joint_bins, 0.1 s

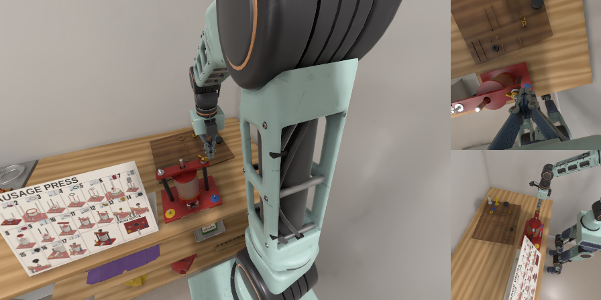R joints -8 10 -10 114 2 56 -2, 436 -1 250, 1 1 -100, -1 -100 -1, 0. Torso joints 429. Base. Camera -3 106 709, 67 -25 -70, -36 -93 0

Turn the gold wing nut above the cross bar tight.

125 124 129 132 127 127 133 1 128 128 128 128
